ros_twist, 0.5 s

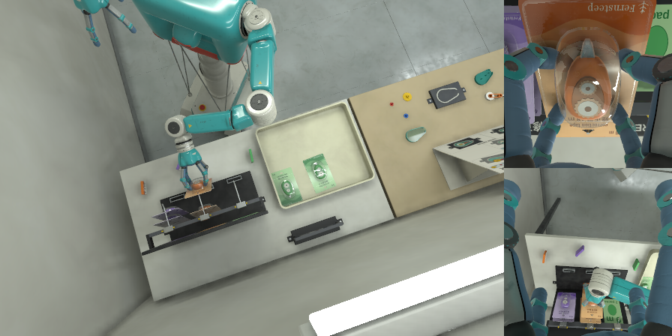R 333 -69 497, 0 0 -100, 0 100 0, 126, tips 0 -73 123, 72 0 123, 0 72 123, -72 0 123. L 644 273 187, 70 58 -42, -68 36 -64, 61, tips 0 37 123, 38 0 123, 0 -37 123, -37 0 123. Base. Camera 662 488 1201, -14 -5 -99, -38 93 0

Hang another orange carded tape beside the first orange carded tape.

right_twist: {linear: {x: 0.000, y: 0.000, z: 0.000}, angular: {x: 0.00, y: 0.00, z: 0.00}}
right_gripper: {position: 0.126}
right_thumb: {thumb_x: 0.000, thumb_y: 0.000, thumb_z: 0.000}
right_index: {index_x: 0.000, index_y: 0.000, index_z: 0.000}
right_middle: {middle_x: 0.000, middle_y: 0.000, middle_z: 0.000}
right_ring: {ring_x: 0.000, ring_y: 0.000, ring_z: 0.000}
left_twist: {linear: {x: 0.065, y: 0.056, z: -0.032}, angular: {x: 0.47, y: -0.55, z: 0.00}}
left_gripper: {position: 0.046}
left_thumb: {thumb_x: 0.000, thumb_y: 0.000, thumb_z: 0.000}
left_index: {index_x: 0.000, index_y: 0.000, index_z: 0.000}
left_middle: {middle_x: 0.000, middle_y: 0.000, middle_z: 0.000}
left_ring: {ring_x: -0.002, ring_y: 0.000, ring_z: 0.000}
cmd_vel: {linear: {x: 0.000, y: 0.000}, angular: {z: 0.000}}
